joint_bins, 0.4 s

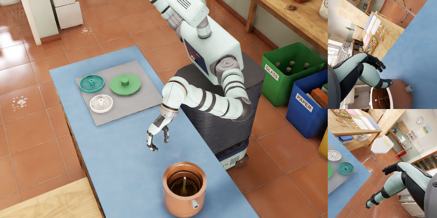R joints 158 71 -75 64 154 -147 87, 502 -277 419, 0 0 -100, 100 0 0, 81, tips 13 -10 103, 18 89 104, 3 90 105. L joints 102 88 -47 80 111 -116 52, 600 471 185, -8 25 -97, -99 -12 5, 33, tips 13 -17 104, 18 -62 105, 3 -62 105. Torso joints 105. Base. Camera 922 1114 1126, -32 -61 -73, -88 47 -1

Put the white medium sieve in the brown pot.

128 128 128 128 128 128 128 255 128 128 128 128 128 128 128 128 128 132 108 125 151 137 131 151 105 128 128 128 128 128 128 128 128 128 128 128 128 128
